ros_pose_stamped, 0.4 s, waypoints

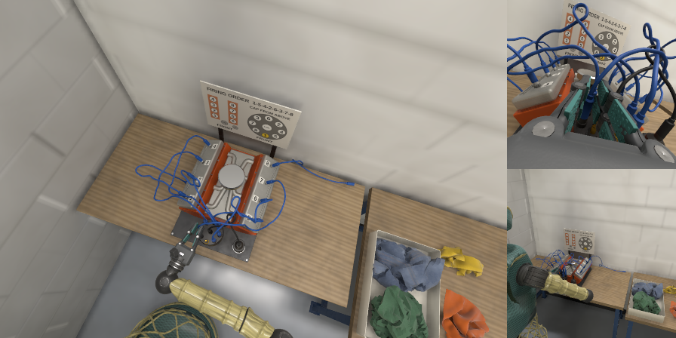R 665 30 216, 100 -7 0, -7 -100 -1, 15. Base. Camera 547 -199 1303, 39 10 -91, 37 -93 6
pose: {position: {x: 0.6650, y: 0.0303, z: 0.2164}, orientation: {x: 0.706, y: -0.029, z: 0.707, w: 0.022}}
gripper: {position: 0.0153}
base: {forward: 0.0000, left: 0.0000, turn_left: 0.000}

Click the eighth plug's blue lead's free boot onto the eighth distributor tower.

pose: {position: {x: 0.6611, y: 0.0306, z: 0.2174}, orientation: {x: 0.706, y: -0.028, z: 0.708, w: 0.022}}
gripper: {position: 0.0303}
base: {forward: -0.0002, left: 0.0000, turn_left: 0.000}
